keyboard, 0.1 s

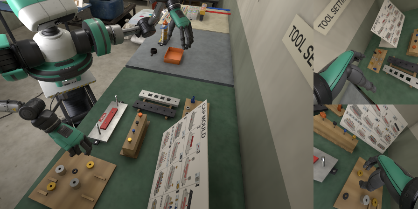R -270 597 361, 0 100 1, 94 0 -33, 44, tips 15 17 124, 24 76 125, 6 76 125, -10 40 66, -22 39 60. L 109 352 793, 0 100 0, -60 0 80, 96, tips 15 12 123, 21 -106 124, 4 -106 125, -13 -107 122, -28 -104 102. Base. Camera 702, 3 70 72, 100 -4 0

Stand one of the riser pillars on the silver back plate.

R> a2 f4 s24
